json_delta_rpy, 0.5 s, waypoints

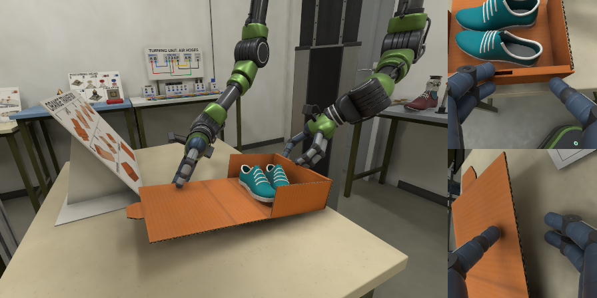R 630 -294 824, 80 -3 -60, -50 -57 -65, 48, tips 0 -33 146, 12 32 147, -12 32 147. L 441 -50 849, 56 -51 -65, -74 -66 -11, 59, tips 0 39 146, 12 -38 146, -12 -38 147. Base. Camera 1025 11 1086, -86 -39 -34, -40 92 -5

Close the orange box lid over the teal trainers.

{"right": {"position": {"x": 13.6, "y": 19.0, "z": 2.0}, "rotation": {"roll": -2.9, "pitch": -0.3, "yaw": 4.5}, "thumb": {"thumb_x": 0.0, "thumb_y": 0.1, "thumb_z": 0.0}, "index": {"index_x": 0.0, "index_y": 0.2, "index_z": 0.0}, "middle": {"middle_x": 0.0, "middle_y": 0.2, "middle_z": 0.0}}, "left": {"position": {"x": -1.8, "y": -0.8, "z": -8.0}, "rotation": {"roll": -0.1, "pitch": 2.0, "yaw": 0.2}, "thumb": {"thumb_x": 0.0, "thumb_y": 0.0, "thumb_z": 0.2}, "index": {"index_x": 0.0, "index_y": 1.3, "index_z": 1.5}, "middle": {"middle_x": 0.0, "middle_y": -0.4, "middle_z": 0.1}}, "base": {"forward": 0.0, "left": -0.1, "turn_left": 0.0}}
